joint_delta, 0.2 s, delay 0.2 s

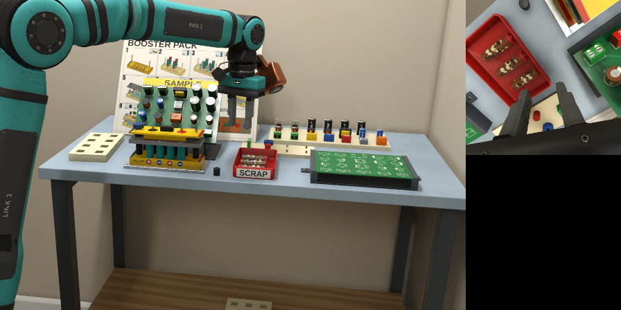R joints 36 11 87 0 81 -13, 633 -419 953, 0 0 -100, 39 92 0, 34. Camera -696 -525 1312, 94 9 -32, 10 -99 3

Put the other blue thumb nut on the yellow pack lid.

R495615364499520431500
